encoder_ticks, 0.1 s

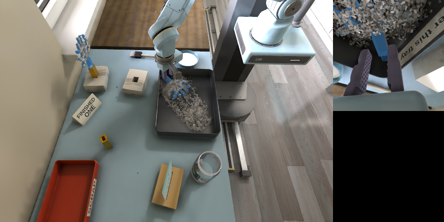R joints 77 52 29 86 -42 59 80, 359 -503 45, 3 4 -100, 69 -73 -1, 26. Torso joints 486. Base. Camera 865 -498 614, -51 0 -86, -2 100 1
2929,2643,2381,3021,1568,2715,2963,26,486,0,0,2048

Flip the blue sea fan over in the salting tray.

2924,2656,2372,3029,1571,2685,2983,26,486,0,0,2048
